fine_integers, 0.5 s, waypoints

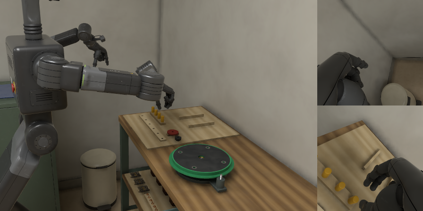R 556 -7 103, 0 0 -100, 99 12 0, 25, tips 15 27 125, 24 67 125, 6 67 125, -9 40 66, -21 39 59. L 398 436 221, 0 0 -100, -84 -54 0, 72, tips 15 12 123, 16 -106 124, 6 -44 74, -10 -40 66, -21 -39 59. Base. Camera -197 -1320 668, 45 82 -35, 88 -48 3
55563,-656,10334,20807,23495,-38,2468,1546,2704,12457,2382,6672,12548,612,6672,12533,-950,4015,6644,-2089,3878,5938,39838,43636,22105,27526,-15131,13,7216,1509,1240,12293,1559,-10584,12368,615,-4368,7430,-984,-4024,6628,-2118,-3942,5932,0,0,0

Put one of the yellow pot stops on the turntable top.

55438,-745,8438,20805,23498,-44,2464,1527,2651,12456,2379,6603,12561,599,6601,12532,-953,4018,6662,-2071,3875,5880,39862,43625,22111,27533,-15137,10,7215,1500,1259,12345,1477,-10644,12324,616,-4370,7441,-987,-4029,6645,-2092,-3942,5932,1,-21,1
